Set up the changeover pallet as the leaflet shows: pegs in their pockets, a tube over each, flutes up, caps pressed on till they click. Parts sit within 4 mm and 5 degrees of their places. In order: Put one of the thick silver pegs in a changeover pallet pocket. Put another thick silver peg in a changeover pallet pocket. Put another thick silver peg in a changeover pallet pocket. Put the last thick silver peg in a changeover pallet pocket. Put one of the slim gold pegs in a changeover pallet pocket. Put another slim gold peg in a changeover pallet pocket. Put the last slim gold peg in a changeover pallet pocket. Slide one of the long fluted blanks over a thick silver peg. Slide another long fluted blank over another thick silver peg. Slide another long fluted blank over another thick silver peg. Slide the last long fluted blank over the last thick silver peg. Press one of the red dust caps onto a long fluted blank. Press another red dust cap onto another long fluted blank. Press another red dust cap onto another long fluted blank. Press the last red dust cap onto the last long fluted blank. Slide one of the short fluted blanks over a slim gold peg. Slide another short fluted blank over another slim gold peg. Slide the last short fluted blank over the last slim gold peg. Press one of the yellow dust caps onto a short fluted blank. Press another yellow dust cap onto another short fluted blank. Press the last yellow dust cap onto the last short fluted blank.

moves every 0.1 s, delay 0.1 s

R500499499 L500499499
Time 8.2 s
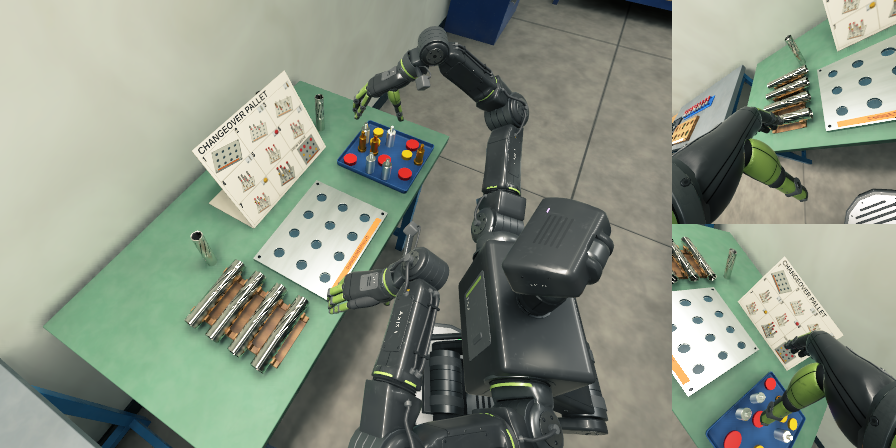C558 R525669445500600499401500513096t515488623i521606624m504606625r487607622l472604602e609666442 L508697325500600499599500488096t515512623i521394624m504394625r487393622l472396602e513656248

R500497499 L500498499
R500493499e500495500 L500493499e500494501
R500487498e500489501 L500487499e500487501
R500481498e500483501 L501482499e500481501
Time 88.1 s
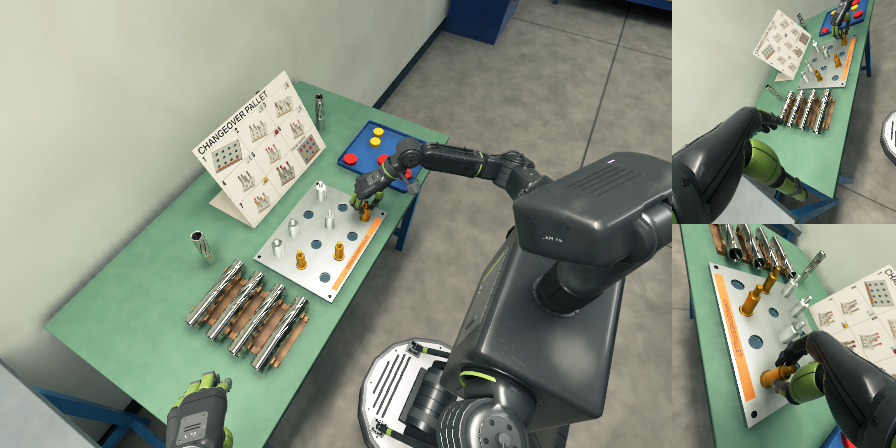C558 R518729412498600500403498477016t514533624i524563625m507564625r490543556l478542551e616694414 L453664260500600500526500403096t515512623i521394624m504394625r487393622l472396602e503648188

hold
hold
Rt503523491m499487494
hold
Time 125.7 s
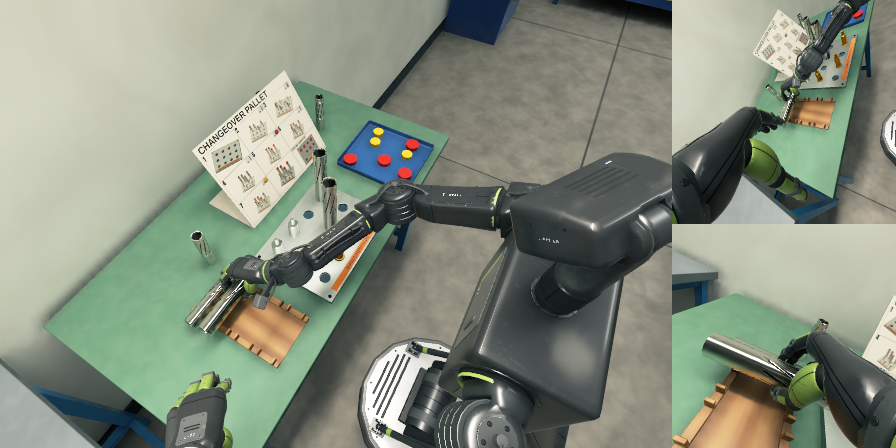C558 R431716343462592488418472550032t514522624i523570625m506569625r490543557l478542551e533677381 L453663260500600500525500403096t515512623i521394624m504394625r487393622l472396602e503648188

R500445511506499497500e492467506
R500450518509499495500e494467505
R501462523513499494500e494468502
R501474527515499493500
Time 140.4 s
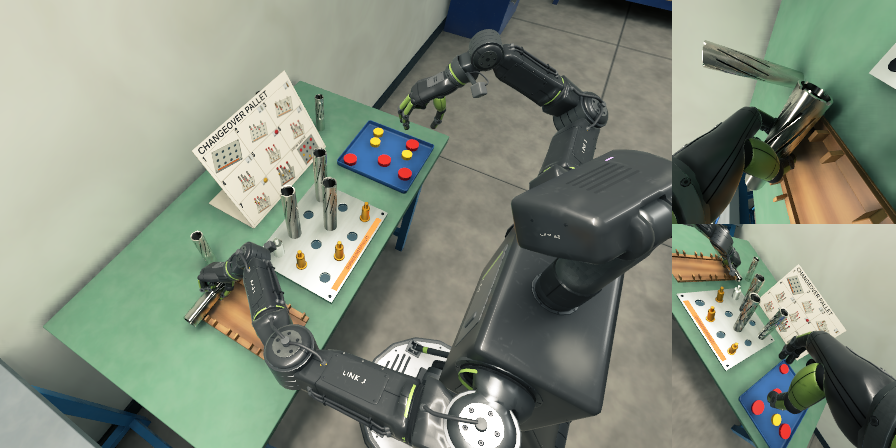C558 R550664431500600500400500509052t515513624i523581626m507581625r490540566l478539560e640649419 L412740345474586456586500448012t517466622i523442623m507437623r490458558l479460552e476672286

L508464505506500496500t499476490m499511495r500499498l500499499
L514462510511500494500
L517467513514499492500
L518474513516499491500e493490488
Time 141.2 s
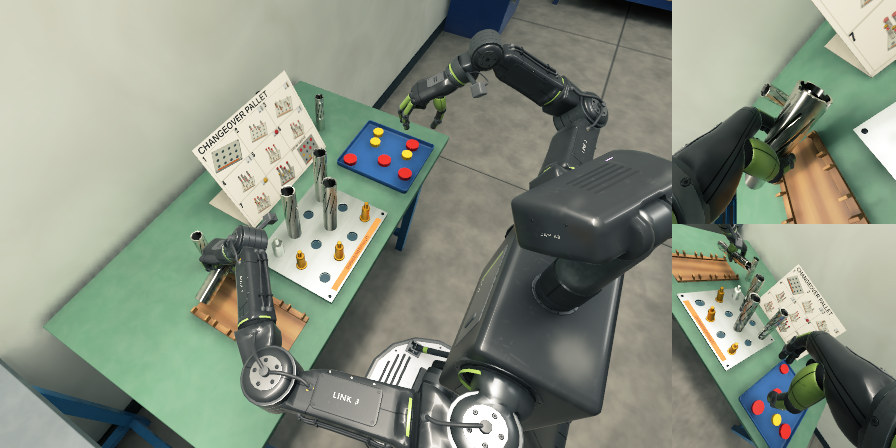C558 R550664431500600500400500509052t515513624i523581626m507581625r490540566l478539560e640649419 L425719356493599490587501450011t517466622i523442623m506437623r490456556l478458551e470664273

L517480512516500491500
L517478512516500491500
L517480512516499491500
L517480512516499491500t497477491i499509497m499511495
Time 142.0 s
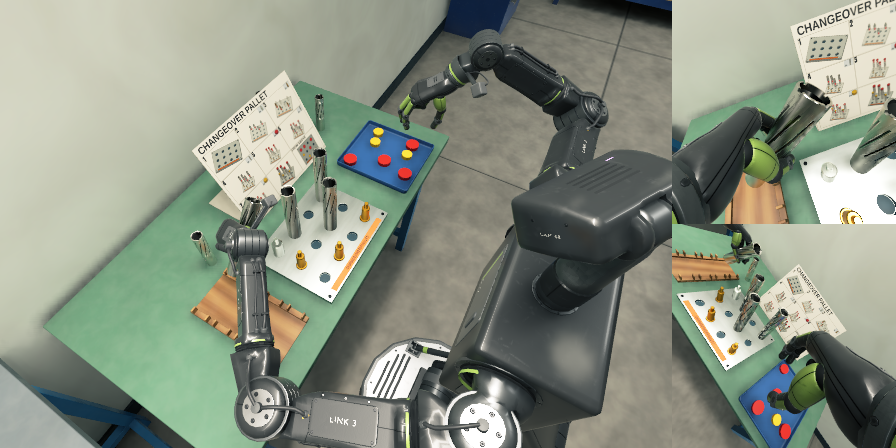C558 R550664431500600500400500509052t515513624i523581626m507581625r490540566l478539560e640649419 L440704370519591537588501453012t515467622i524443623m506437623r490456556l478458551e469669265

L517481512515499491500t499476490i498507498
L518481512515499491500e502508498
L518481513516499492500e502508499
L518483513516500492500
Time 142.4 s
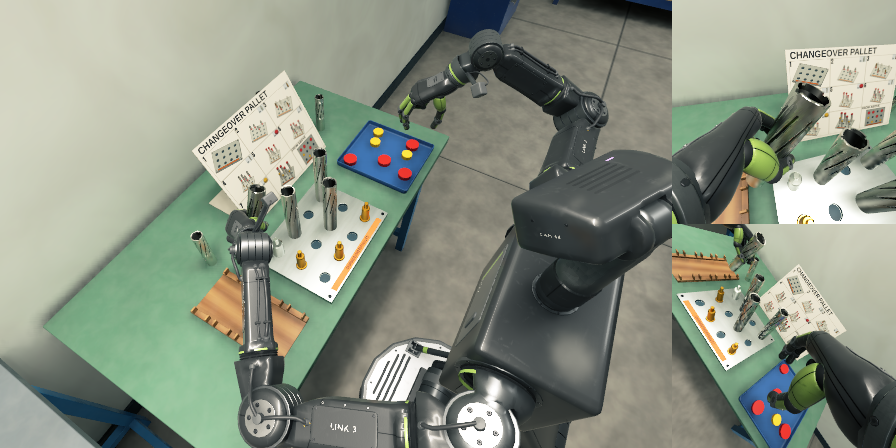C558 R550664431500600500400500509052t515513624i523581626m507581625r490540566l478539560e640649419 L448696378529577557589500454012t515467622i523442623m506436623r490456556l478458551e470673263

L515491510512500493500i499509497m499512494
L510501506508500495500
L505503502505499498500
hold
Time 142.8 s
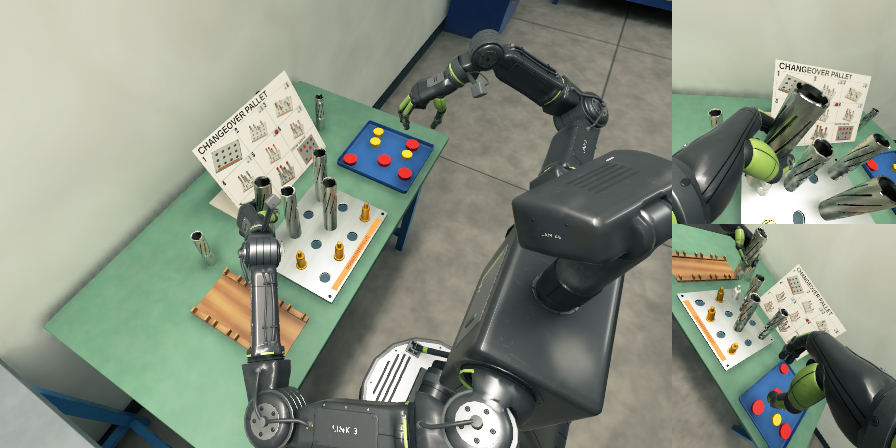C558 R550664431500600500400500509052t515513624i523581626m507581625r490540566l478539560e640649419 L454694383536563569589500455012t515467622i523442623m506436623r490456556l478458551e472678263

hold
hold
L501499499502500499500
L501501499506500497500
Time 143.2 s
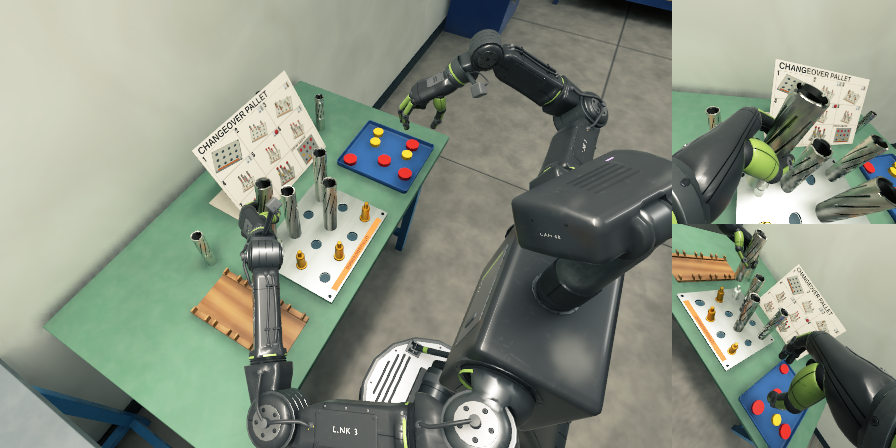C558 R550664431500600500400500509052t515513624i523581626m507581625r490540566l478539560e640649419 L454694383535562570589500455012t515467622i523443623m506436623r490456556l478458551e472679263

L501502498508500496500
L500503497507500496500
L500508498505500497500
L500513498
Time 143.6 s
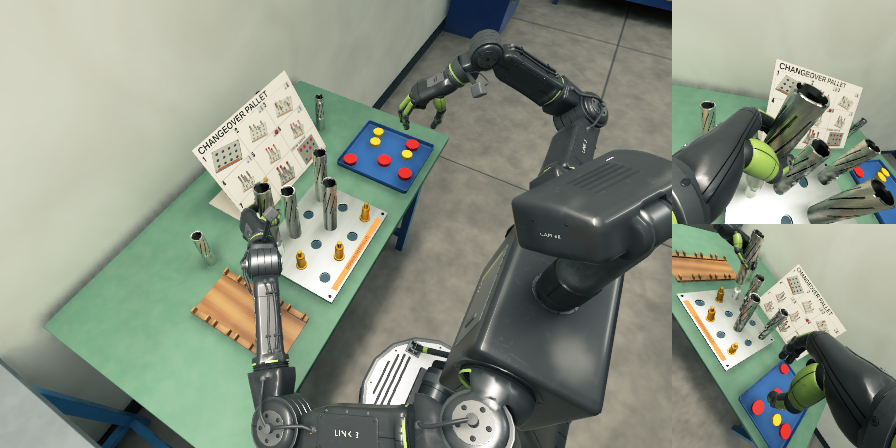C558 R550664431500600500400500509052t515513624i523581626m507581625r490540566l478539560e640649419 L454696383539552576589500455012t515467622i523443623m506436623r490456556l478458551e474684261

L501515499501500500500
L501513499
L501508498
hold
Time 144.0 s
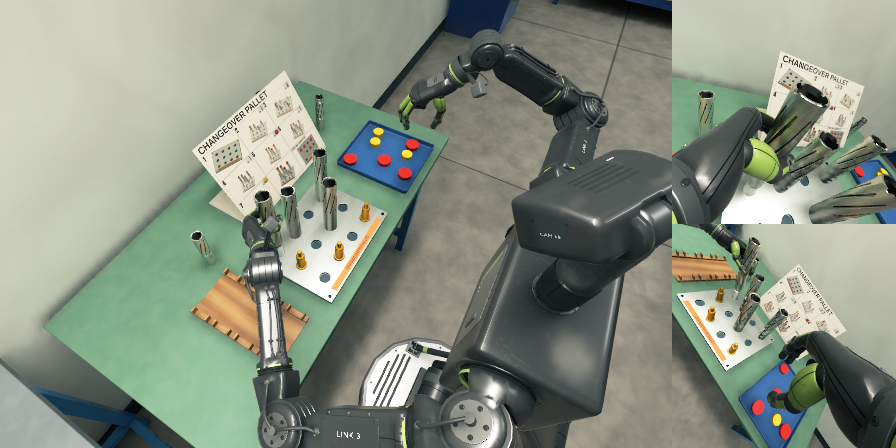C558 R550664431500600500400500509052t515513624i523581626m507581625r490540566l478539560e640649419 L454703383539551577589500455012t515467622i523443623m506436623r490456556l478458551e476687261

hold
hold
L501500498i499507497m500513493
L502504499
L501506499501500500500
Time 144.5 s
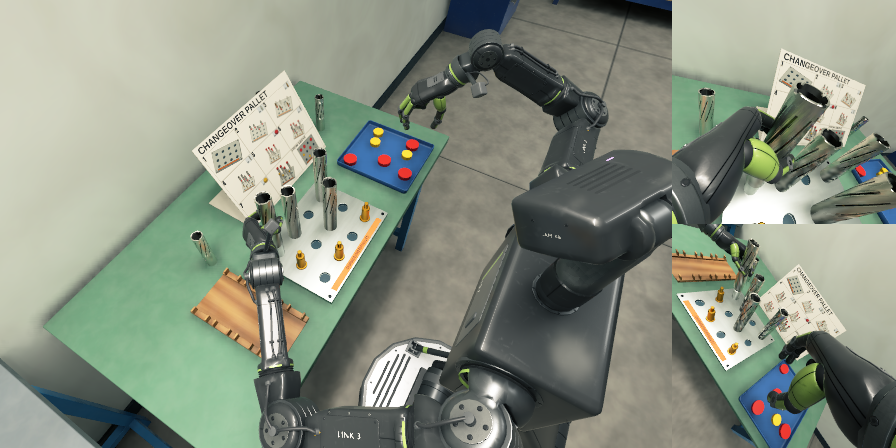C558 R550664431500600500400500509052t515513624i523581626m507581625r490540566l478539560e640649419 L455704383539551577589500455012t515467622i523443623m506437623r490456556l478458551e476688261

L501505499
L501506498
L501509498
L500516498e502503501
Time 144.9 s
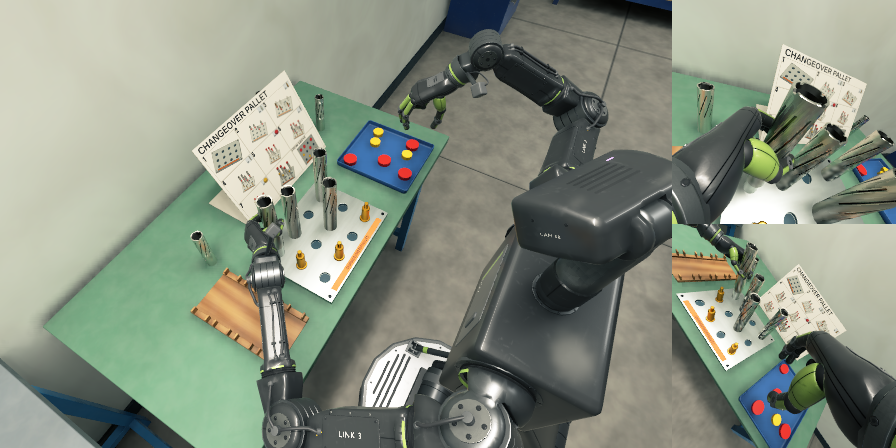C558 R550664431500600500400500509052t515513624i523581626m507581625r490540566l478539560e640649419 L455708383539550577589500455011t515466622i523443623m507437623r490456556l478458551e477690261

L500520498e502504502
L500518498i499506499e503505503
L500514498e503504503
L500509498e502503503
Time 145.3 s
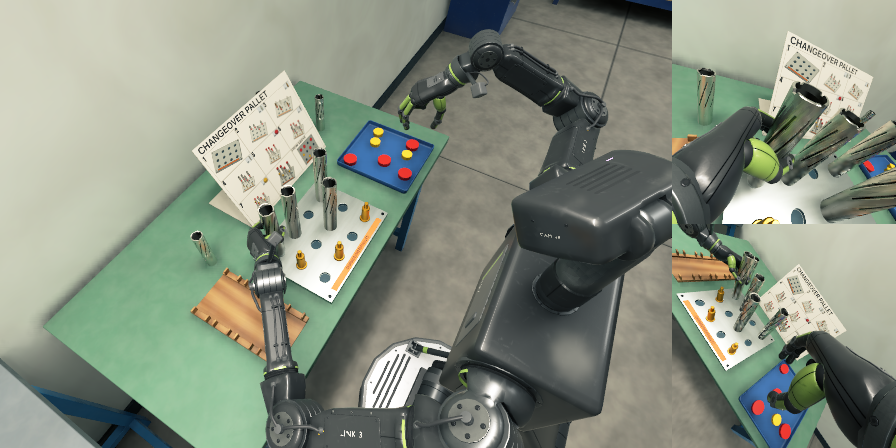C558 R550664431500600500400500509052t515513624i523581626m507581625r490540566l478539560e640649419 L455717383539550577589500455012t515466622i523442623m507437623r490456556l478458551e479692261

L500506498e501501502
L500501499e500500502
L500499498e499499502
hold
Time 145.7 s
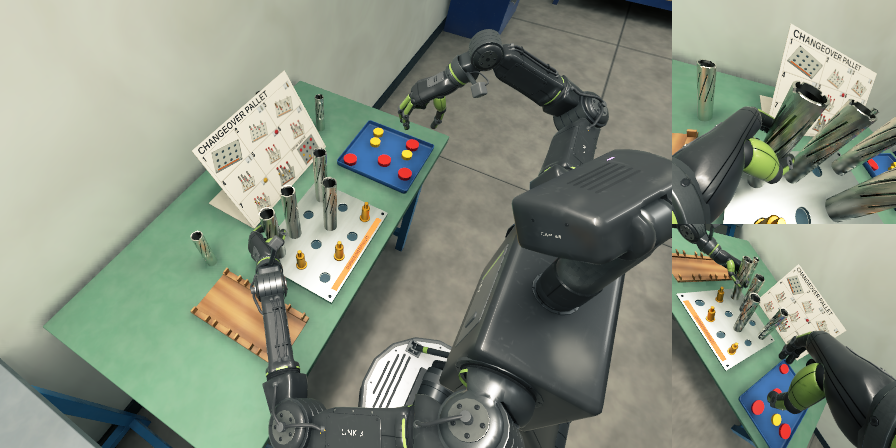C558 R550664431500600500400500509052t515513624i523581626m507581625r490540566l478539560e640649419 L455720383539550577589500455012t515466622i523442624m507437623r490456556l478458551e479693262

hold
L500499499t499482494i499506498m499510495
Lt499494498i500502499m500504498
L500498497t500501500i500499500m500499500r500500501
L499498495t500503500i500497500m500497500r500500501
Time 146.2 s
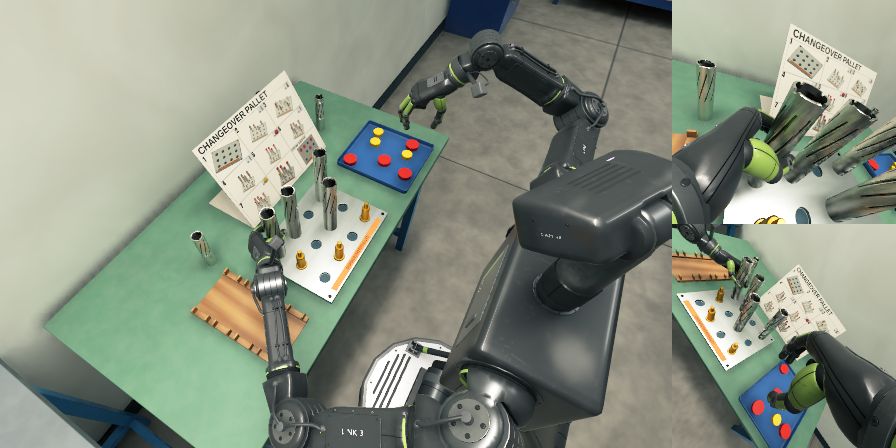C558 R550664431500600500400500509052t515513624i523581626m507581625r490540566l478539560e640649419 L455720383539550577589500455014t515468622i523441624m507436623r490456556l478458551e479693262

Lt500504500i500495500m500495500
L500499497t500517501i501480501m500483501r500503503l501502502
Lt500519501i500481501m499480501r500501503l500501503
Lt500513501i500486501m499486501r500502506l500501504
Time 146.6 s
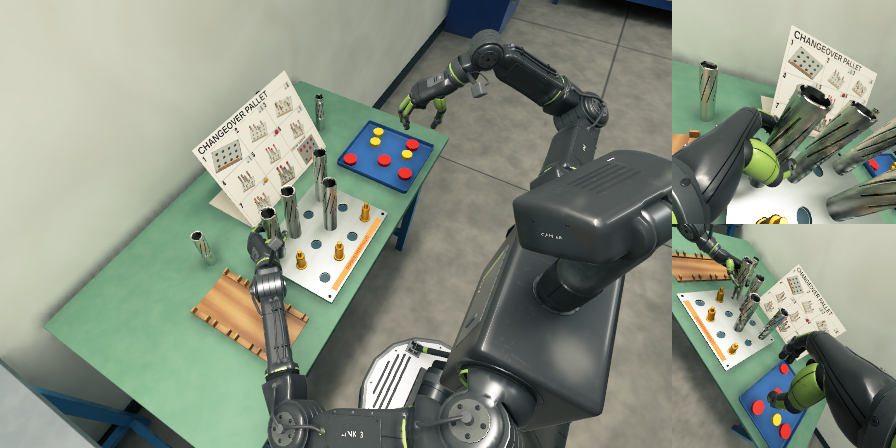C558 R550664431500600500400500509052t515513624i523581626m507581625r490540566l478539560e640649419 L454719383539550577589500455044t515482623i524425625m507420625r490458559l478459553e479692261

Lt500505501m500499501l500501503
Lt500500501r500500503l501503504
Lm500504500r500500502l501502503
Lr500500502
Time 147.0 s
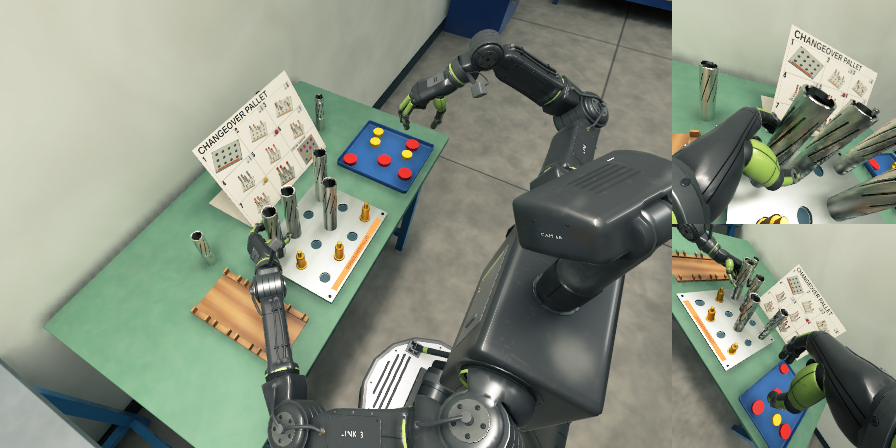C558 R550664431500600500400500509052t515513624i523581626m507581625r490540566l478539560e640649419 L454719382539550577589500455052t515487624i524420625m507419625r490458563l479462557e479692261

Ll500500501
Lr500501501l500500501
L500500499r500501501
Ll500499501
